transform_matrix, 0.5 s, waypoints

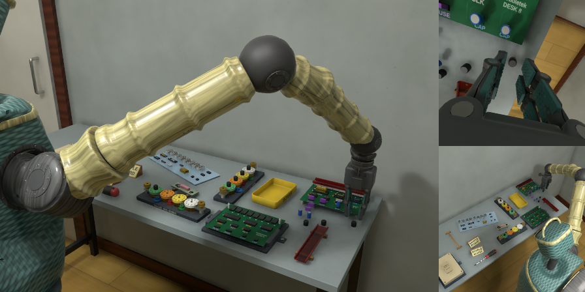R 675 -774 58, 1 0 -100, -4 -100 0, 27. Base. Camera -483 -908 715, 82 43 -38, 46 -89 0
matrix: 0.999 -0.038 0.005 0.675 -0.038 -0.999 0.002 -0.774 0.005 -0.002 -1.000 0.058; gripper: 0.027
base: 0.000 0.000 0.000

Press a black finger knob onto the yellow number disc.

matrix: 0.999 -0.038 0.006 0.675 -0.038 -0.999 0.002 -0.774 0.006 -0.002 -1.000 0.022
